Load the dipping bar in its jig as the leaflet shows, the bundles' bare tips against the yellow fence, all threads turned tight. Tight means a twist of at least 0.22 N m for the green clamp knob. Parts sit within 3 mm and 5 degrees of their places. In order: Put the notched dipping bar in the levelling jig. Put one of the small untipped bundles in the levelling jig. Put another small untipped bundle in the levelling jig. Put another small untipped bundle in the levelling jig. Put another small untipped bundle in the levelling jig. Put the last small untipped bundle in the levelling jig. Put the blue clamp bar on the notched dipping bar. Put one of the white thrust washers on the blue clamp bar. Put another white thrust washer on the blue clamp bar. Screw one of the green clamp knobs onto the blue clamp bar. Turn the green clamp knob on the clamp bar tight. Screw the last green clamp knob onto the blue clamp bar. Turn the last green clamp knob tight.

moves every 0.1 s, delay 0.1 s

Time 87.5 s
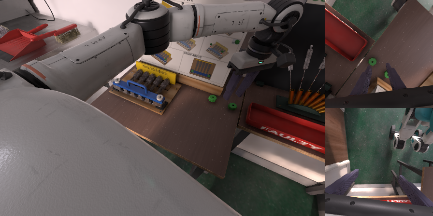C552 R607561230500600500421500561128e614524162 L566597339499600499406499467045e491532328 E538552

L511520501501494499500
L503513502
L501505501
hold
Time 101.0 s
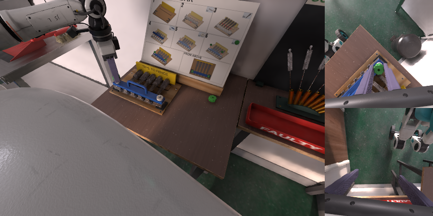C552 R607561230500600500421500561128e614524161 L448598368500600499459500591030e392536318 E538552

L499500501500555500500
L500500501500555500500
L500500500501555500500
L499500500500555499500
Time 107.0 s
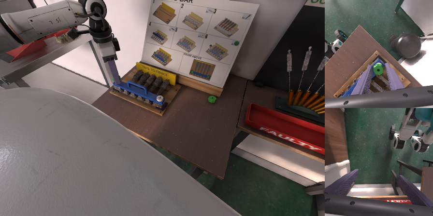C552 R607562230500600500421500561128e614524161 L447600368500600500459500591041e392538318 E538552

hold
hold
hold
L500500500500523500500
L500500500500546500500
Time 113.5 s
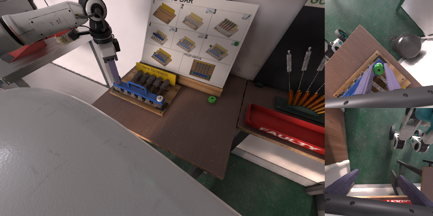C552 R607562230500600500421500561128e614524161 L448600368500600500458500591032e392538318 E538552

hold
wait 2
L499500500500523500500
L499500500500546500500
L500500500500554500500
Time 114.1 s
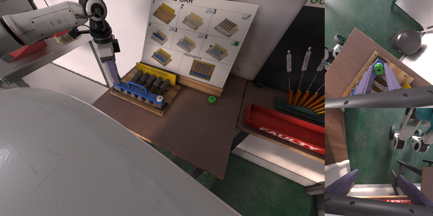C552 R607562230500600500421500561128e614524161 L448600368500600500481500598032e392539318 E538552

L500500500500555500500
L500500500500555500500
L500500500500555500500
L500500500500555500500
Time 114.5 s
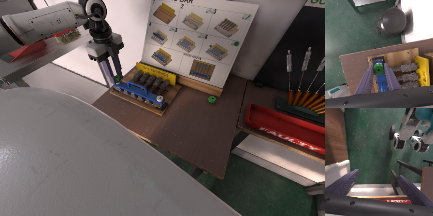C552 R607562230500600500421500561128e614524161 L448600368500600500559500580032e392538318 E538552

L500500500500555500500
L500500499500555500500
L499500499500555500500
L499500500500554499500
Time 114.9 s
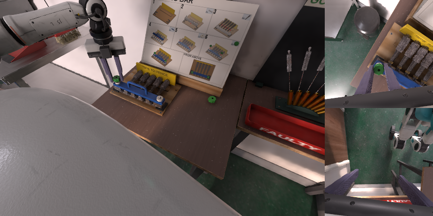C552 R607562230500600500421500561128e614524161 L448600368500600500599500510032e392539318 E538552

L499500500500554499500
L499500500500555500500
L499500500499555500500
L499500500499555500500
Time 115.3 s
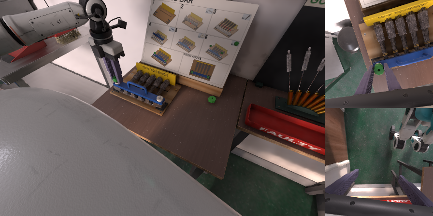C552 R607562230500600500421500561128e614524161 L448600368500600500575500433032e392539318 E538552

L499500500500555499500
L498500500500555499500
L498500500499554500500
L498500500500554500500
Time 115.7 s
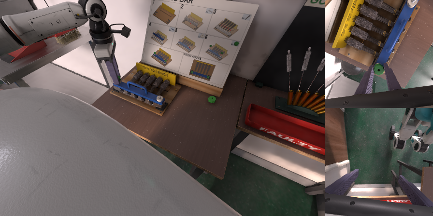C552 R607562230500600500421500561128e614524161 L448600368501600500501500400032e392538318 E538552

L498500501500555500500
L498500501500555500500
L498500501500555500500
L498500501500555500500
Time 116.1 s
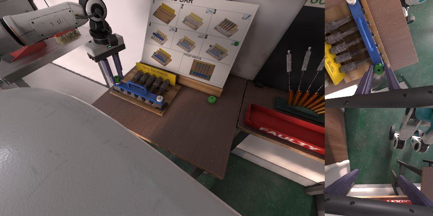C552 R607562230500600500421500561128e614524161 L448600368501600499427500432032e392539318 E538552

L498500501501554500500
L499500501501554500500
L499500502500555500500
L499500502500555500500
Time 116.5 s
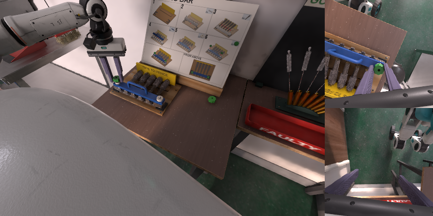C552 R607562230500600500421500561128e614524161 L448600368500600499400500508032e392539318 E538552

L499500501500551499510
L499500501501532499500
L499500501501508500500
L500500501500479500500
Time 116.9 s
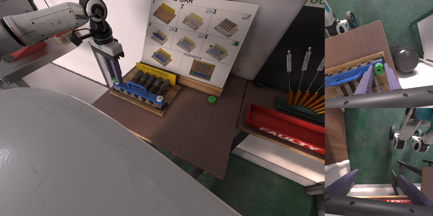C552 R607562230500600500421500561128e614524161 L447600368500600500422500562042e392539318 E538552

L501501500500456500500
L500500500500446500500
L500500500500445500500
L500500500500445500500
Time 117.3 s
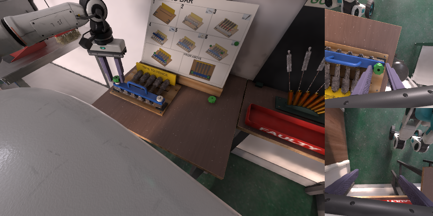C552 R607562230500600500421500561128e614524161 L448600368500600500400500502042e392539318 E538552

L500500500500445500500
L500500500500445500500
L500500500500445500500
L500500500500445500500
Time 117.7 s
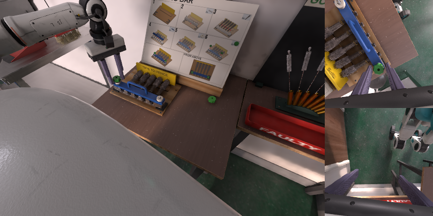C552 R607562230500600500421500561128e614524161 L448601368500600499431499428042e392539318 E538552

L500500500500445500500
L500500500500446500500
L500500500500446500500
L500500500500445500500
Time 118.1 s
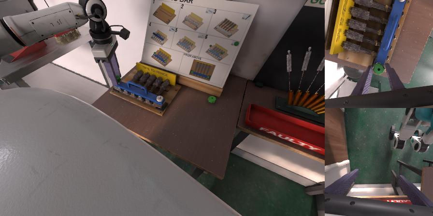C552 R607562230500600500421500561128e614524161 L448601368500600499506499400042e392539318 E538552

L500500500500445500500
L501500500500445500500
L501500500500445500500
L500500500500445500500
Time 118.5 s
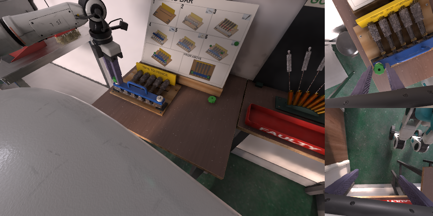C552 R607562230500600500421500561128e614524161 L448601368500600500578499438042e392539318 E538552

L500500500500445501500
L500500500500446501500
L500500501500446500500
L499499501500445500500
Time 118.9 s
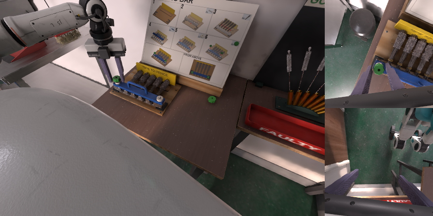C552 R607562230500600500421500561128e614524161 L448601368500600500599500516042e392539318 E538552

L500500500500445500500
L500500500500445501500
L500500500500445501500e499497502
L500500500500445500500
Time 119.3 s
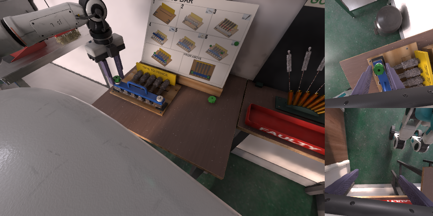C552 R607562230500600500421500561128e614524161 L448601368500600500555500584042e392539318 E538552

L500500500500445500500
L500501499499445500500
L500500500500449500460
L500500500500469500460
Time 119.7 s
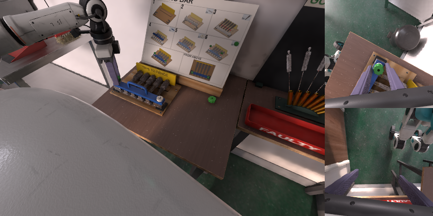C552 R607563230500600500421500561128e614524161 L448601368500600500475500597042e392539318 E538552

L500500500500490500460
hold
hold
L500500501500500500490
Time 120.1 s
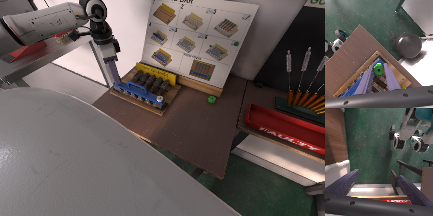C552 R607563230500600500421500561128e614524161 L448601368500600499459500591031e392538318 E538552

L500500501500500500490
L500500501500500500490
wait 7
L500500501500521500500
L500500501500543500500
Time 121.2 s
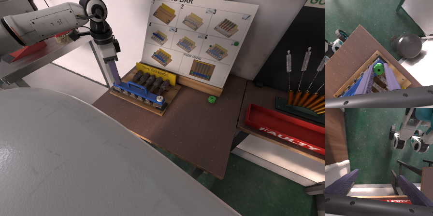C552 R607563230500600500421500561128e614524161 L448601368500600499462501593031e392539318 E538552

L499500500500550499500
L499500500501551499500
L499500500500551499500
L500500500500551499500
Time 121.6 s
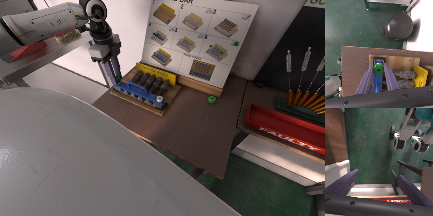C552 R607563230500600500421500561128e614524161 L448601368500600500536500593030e392538318 E538552

L500500500500551499500
L500500500500551499500
L499500500500551499500
L499500500500551499500
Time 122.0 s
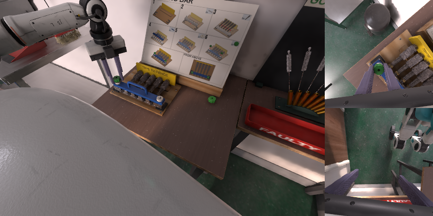C552 R607563230500600500421500561128e614524161 L448601368500600499591500541030e392539318 E538552

L499500500499551499500
L499500500499551499500
L499500500500551499500
L499500500500551499500
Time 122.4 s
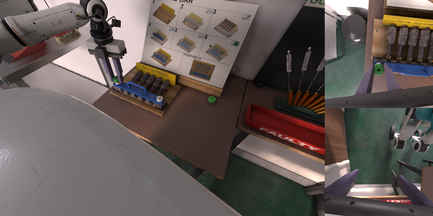C552 R607563230500600500421500561128e614524161 L448601368500600499594500466030e392539318 E538552

L499500500499551499500
L499500500499548499500
L499500500499536499500
L499500500499524499500
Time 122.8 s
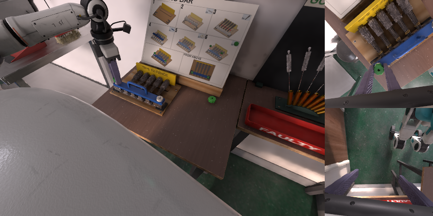C552 R607563230500600500421500561128e614524161 L448601368499600499548500412030e392540318 E538552

L499500500499518499500
L499500500499517499500
L499500500499517499500
L499500500499519499500
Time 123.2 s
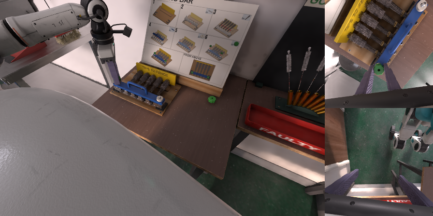C552 R607563230500600500421500561128e614524161 L448601368499600499521500402030e393540318 E538552

L499500500499530499500
L499500500499543499500
L499500500499550499500
L499500500498551499500
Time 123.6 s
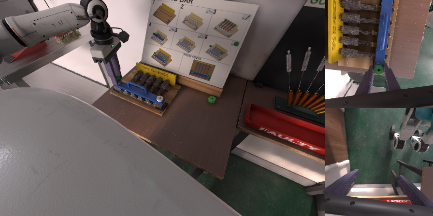C552 R607563230500600500421500561128e614524161 L448601368499600500469499405030e392539318 E538552

L498500500499551500500
L498500500499551500500
L498500500499551500500
L499500500499549500500
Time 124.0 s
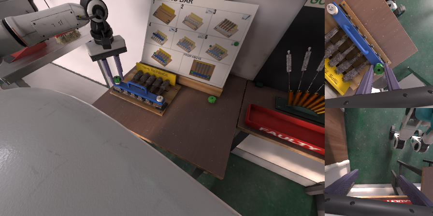C552 R607563230500600500421500561128e614524161 L448601368499600499411499454030e392539318 E538552

L499500500499540500500
L499500500499530500500
L499500500500517500500
hold
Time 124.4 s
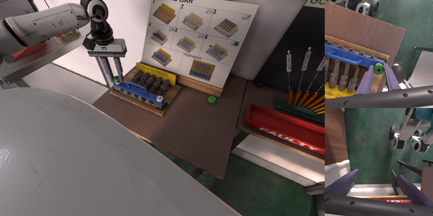C552 R607563230500600500421500561128e614524161 L448601368499600499400499505030e392540318 E538552

hold
L499500500499508500500
L499500500499515500500
L499500500500518500500
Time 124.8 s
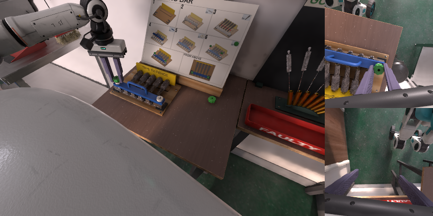C552 R607563230500600500421500561128e614524161 L448601368500600499401500514030e392539318 E538552

L499500500500518500500
L499500500500512501500
hold
hold
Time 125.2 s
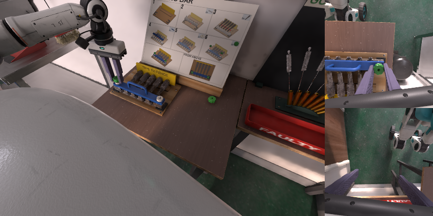C552 R607563230500600500421500561128e614524161 L448601368500600499405500531030e392539318 E538552

L499500500500503500515
hold
hold
hold
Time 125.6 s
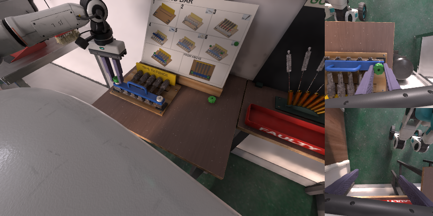C552 R607563230500600500421500561128e614524161 L448601368500600499405500532041e392539318 E538552

L500498500
L500489500
L502478500
L510467498500499500500
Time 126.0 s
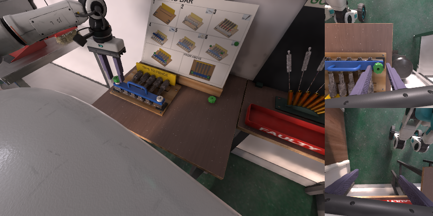C552 R607563230500600500421500561128e614524161 L447598368499600499406500534045e392539318 E538552

L520462496e518511516
L533471495e529512523
L544483493500499501500e534509525
L550493492e534503523
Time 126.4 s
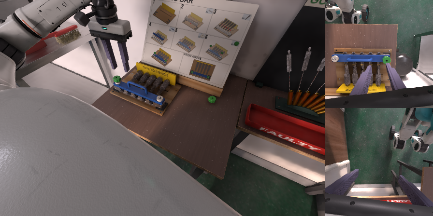C552 R607562230500600500421500561128e614524161 L459584366499600499405500533045e400543324 E538552

L552498492500499500500e534496521
L552500491e533494518
L551500491500499499500e533490516
L551501491500499499500e536486515
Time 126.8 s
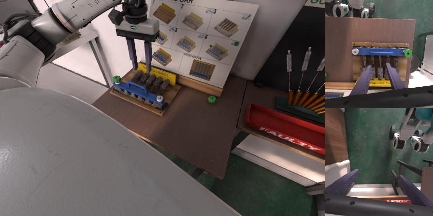C552 R607562230500600500421500561128e614524161 L481583362499600499405499531045e415542334 E538552

L552500491500499499500e537483513
L552500491500499499500e539484511
Re500500501 L551500492500499499500e540484508
L551500492500499499500e541488505
